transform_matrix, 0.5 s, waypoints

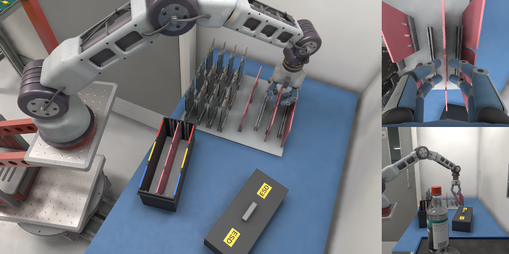R 969 208 117, 0 0 -100, 97 -23 0, 14, tips 18 -15 147, 18 15 146, -18 15 147, -18 -15 147. Base. Camera 763 -469 916, -8 54 -84, 99 14 0
matrix: 0.233 0.972 -0.002 0.969 0.972 -0.233 0.002 0.208 0.002 -0.003 -1.000 0.117; gripper: 0.014; thumb: 0.018 -0.015 0.147; index: 0.018 0.015 0.146; middle: -0.018 0.015 0.147; ring: -0.018 -0.015 0.147
base: 0.000 0.000 0.000

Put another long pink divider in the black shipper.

matrix: 0.233 0.972 -0.001 0.969 0.972 -0.233 0.003 0.208 0.002 -0.002 -1.000 0.114; gripper: 0.005; thumb: 0.018 -0.009 0.147; index: 0.018 0.012 0.146; middle: -0.018 0.010 0.147; ring: -0.018 -0.009 0.147
